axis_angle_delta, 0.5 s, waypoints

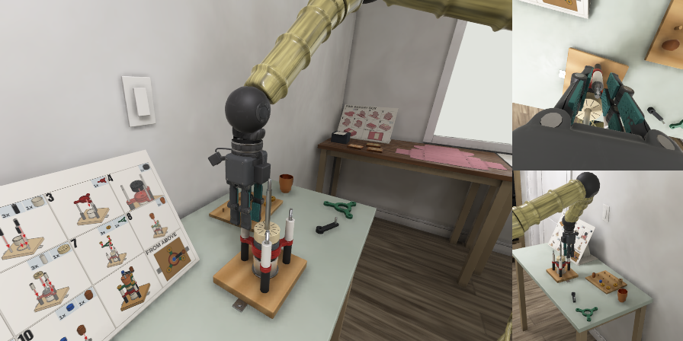R 789 -213 143, 0 0 -100, -54 -84 0, 27. Base. Camera 769 244 423, 0 -94 -35, -100 -1 3

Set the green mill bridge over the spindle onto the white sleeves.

position: -0.8 -1.0 5.9
base: 0.0 0.0 0.0
